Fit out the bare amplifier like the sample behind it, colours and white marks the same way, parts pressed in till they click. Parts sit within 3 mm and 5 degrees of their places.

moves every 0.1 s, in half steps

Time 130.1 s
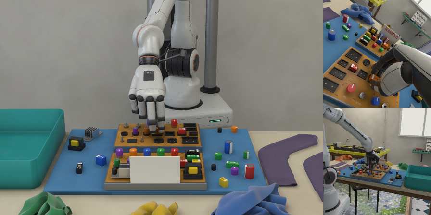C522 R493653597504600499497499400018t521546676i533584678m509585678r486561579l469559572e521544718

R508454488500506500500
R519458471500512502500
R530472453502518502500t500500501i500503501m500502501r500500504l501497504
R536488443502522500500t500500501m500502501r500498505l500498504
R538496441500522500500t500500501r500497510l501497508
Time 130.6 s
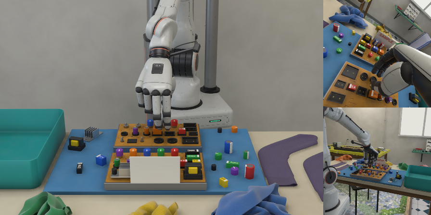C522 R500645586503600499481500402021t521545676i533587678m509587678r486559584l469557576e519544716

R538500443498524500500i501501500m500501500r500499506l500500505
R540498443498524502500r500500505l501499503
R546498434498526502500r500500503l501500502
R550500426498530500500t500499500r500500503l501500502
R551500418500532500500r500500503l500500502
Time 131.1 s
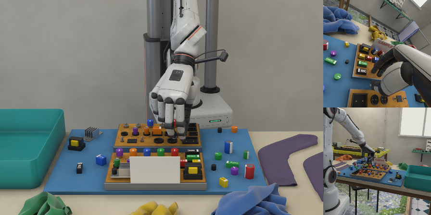C522 R513645568502600499457500410022t521545677i534588678m509588678r486558591l470556582e518544700

R555500412500534502500r500499502l500500503
R559500410500536502500r500499502
R561500408500538502500
R557498412500536500500l501499501
R559500410500534500500
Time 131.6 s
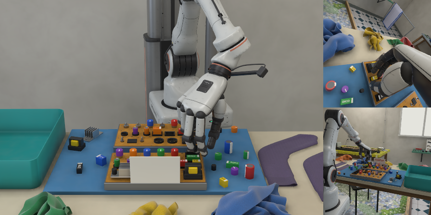C522 R529645542501600500428501431023t521544677i534588678m509588678r486557594l470556585e526553670

R553512418500532502500
R548530430498528500500
R532542451498520500500
R513544476
R504530492498502498500
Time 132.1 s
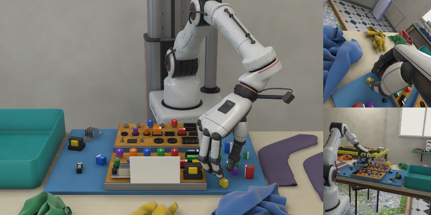C522 R538655528500600501416500446023t521544677i534588678m509588678r486557594l470555585e535571649

R500510500498500498500
hold
hold
hold
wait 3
R498498504
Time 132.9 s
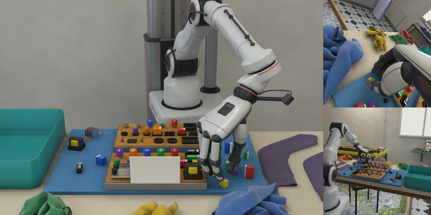C522 R538655528500600500416500446023t521544677i534588678m509588678r486557594l470555585e535571649

hold
hold
R498500500
R500510500
R500520502
R500520502
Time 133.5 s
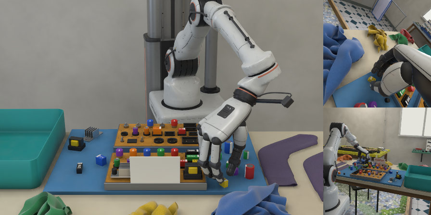C522 R538658528500600500416500446023t521544677i534588678m509588678r486557594l470555585e535571648

R498512502
R498504502
hold
hold
R500500502t501503500i500497500m500498500
R500502502t501505500i500495500m500496500
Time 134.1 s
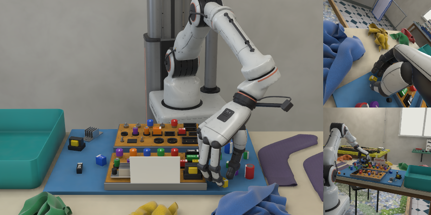C522 R538660528500600500416500446022t521545677i534588678m509588678r486557594l470555585e535571648

Ri500495500m500496500
Rt500504500i500494500m500495500
Rt500504500i500495500m500495500
Rt500504500i500494500m500495500
Rt500503499i499498499m500499499
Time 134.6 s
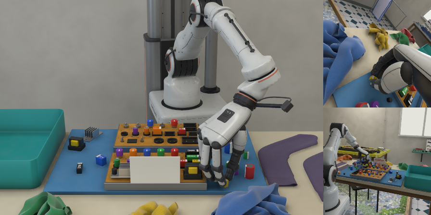C522 R538660528500600500416500446010t521550677i534580679m509581678r486557594l470555585e536571648

R498496502t501510497i498495498m500497498r500500497l500501497
R498474506t502517494i498493497m499494497r500500496l501500496
R496448514500496500500t502519494i498491497m499492497r500500496l501501496
R491440538500484500500i498490497r500500496l501501496
R482452567502474500500m500492496r500500496l501501496
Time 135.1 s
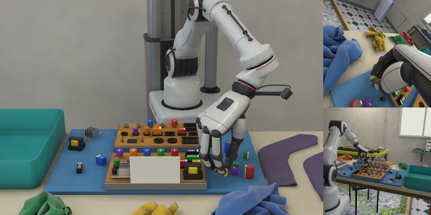C522 R537652532500600500419500441008t521552676i533580678m508581678r486557589l470556580e534566654

R479468583500468500500t502518494r500500496
R477488589500464500500r500501496l500501497
R477498595500462500500r499501496l500501497
R477498597500462498500
R477496597502462498500r499501496l500501497
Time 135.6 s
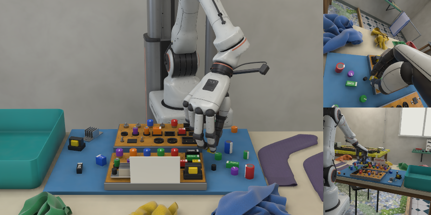C522 R532648556500600499444499417008t521551676i533580678m509581677r486558583l470558575e524548683

R475498595502464500500
R477498593502464500500
R477498595502462500500r500502499l500501499
R477498593502464498500
R479498585502466498500
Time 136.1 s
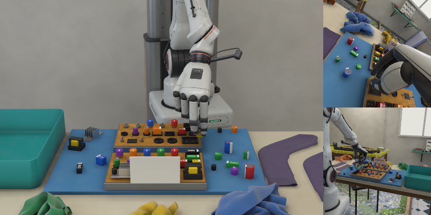C522 R526647582500600499477499403008t521551676i533580678m509581677r486560580l469559573e517544711

R480500575504470500500r500502499
R484504561504476500500
R489512542504482498500
R493520524502490498500
R496516510
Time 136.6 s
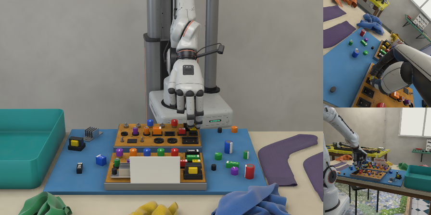C522 R522650597500600499498499400008t521551676i533580678m509581677r486561579l469560572e518545726

hold
R500500500502500500500
hold
R500500500502500500500
R500500498506504496500
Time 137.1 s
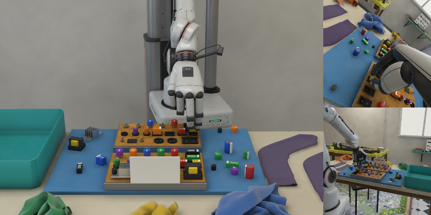C522 R522651597500600500498500400008t521551676i533580678m509581677r486561579l469560572e518545725

R498504496508506492500
R498508496506504494500
R498510500
R500508502
R500506500
